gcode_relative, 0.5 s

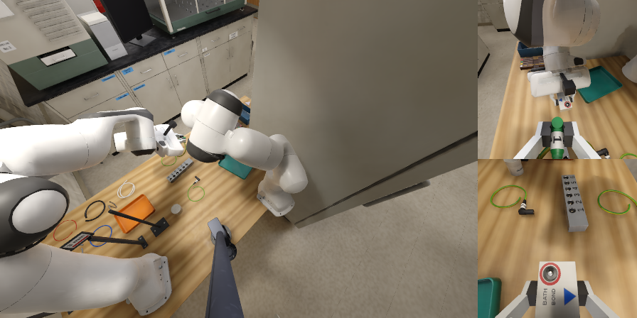R 468 -174 64, -18 70 -69, 97 24 0, 40. L 488 -65 231, 2 -86 -52, -100 -2 0, 13. Camera -104 -36 897, 42 -27 -86, -54 -84 0

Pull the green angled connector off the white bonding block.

T1 G91 G1 X-0.4 Y-1.2 Z-38.8 A-0.3 B-0.3 C0.5 S29.9
T2 G91 G1 X0.0 Y0.3 Z0.0 A0.0 B0.0 C0.0 S0.0
